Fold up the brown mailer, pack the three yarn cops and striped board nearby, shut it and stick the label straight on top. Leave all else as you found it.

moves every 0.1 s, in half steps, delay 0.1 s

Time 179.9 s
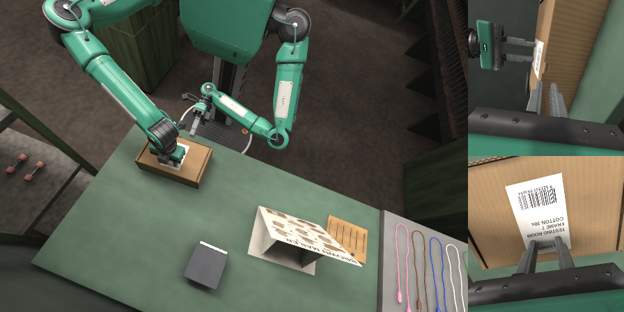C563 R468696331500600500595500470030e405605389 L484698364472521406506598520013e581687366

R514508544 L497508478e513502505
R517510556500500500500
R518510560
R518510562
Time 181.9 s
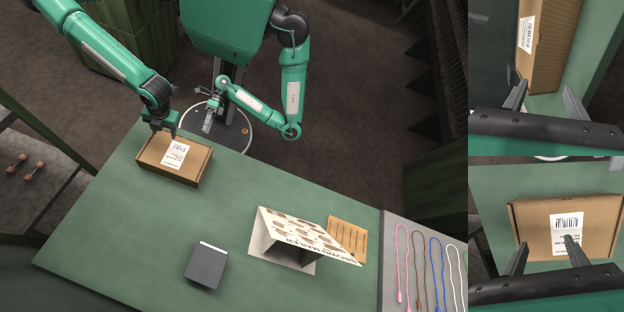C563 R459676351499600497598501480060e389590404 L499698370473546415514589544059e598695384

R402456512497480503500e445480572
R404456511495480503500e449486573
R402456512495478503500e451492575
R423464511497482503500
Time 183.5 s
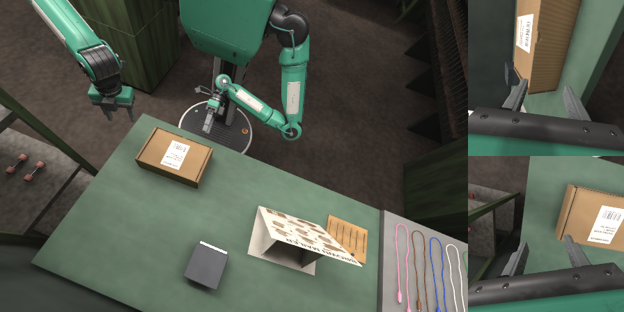C563 R428663354498600491600503504060e371585427 L499698370473547416514588545059e598695384

hold
hold
hold
hold
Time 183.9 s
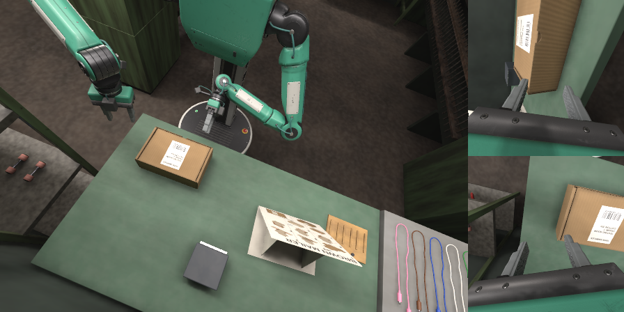C563 R428663354498600491600503504060e371585427 L499698370473547416514588545059e598695384

hold
hold
hold
hold
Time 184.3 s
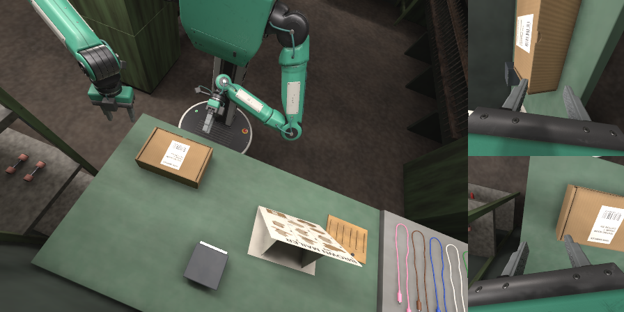C563 R428663354498600491600503504060e371585427 L499698370473547416514588545059e598695384

done
